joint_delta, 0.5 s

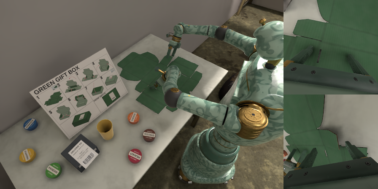R joints 81 42 -81 53 -101 91 -13, 597 -315 959, 6 42 -90, -12 -90 -43, 90. L joints 88 4 -108 77 -151 72 63, 577 -35 919, 56 -7 -82, -13 -99 0, 110. Torso joints 363. Base. Camera 244 724 1835, 32 -53 -79, -87 -50 -1

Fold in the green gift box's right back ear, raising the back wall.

R503486497471501506484500 L485494499477511487489500 T499 B500500500
